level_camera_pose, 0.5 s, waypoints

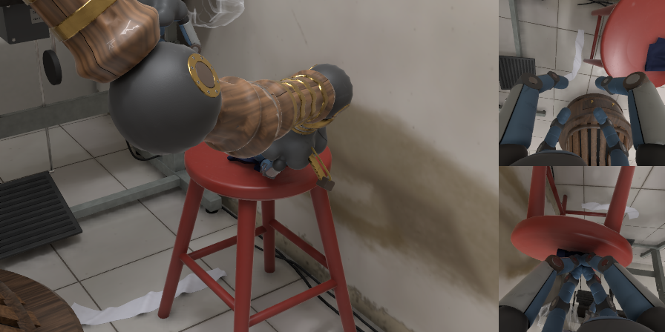R 39 599 1149, -27 73 63, -93 -37 3, 5, tips 0 -12 181, 11 -2 180, -2 13 180, -12 2 182. L -182 495 1312, 0 100 1, 100 0 -1, 73, tips 0 46 179, 46 0 179, 0 -46 179, -46 0 179. Camera 1078, 0 47 88, 100 -1 0
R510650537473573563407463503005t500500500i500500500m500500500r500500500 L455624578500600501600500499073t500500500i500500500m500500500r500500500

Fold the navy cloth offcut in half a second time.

R510649537473573563407463503019t500492498i511503499m502507499r490498497 Lm500499500
